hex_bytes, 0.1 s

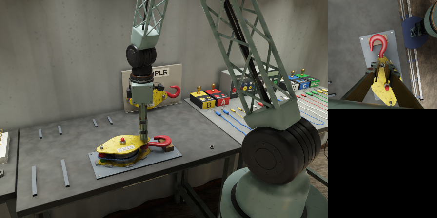R -79 590 970, 0 100 0, 8 0 -100, 18. Camera 694, 0 44 90, 100 -1 0

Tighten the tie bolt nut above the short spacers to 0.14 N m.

8008008007FA8199E4F58
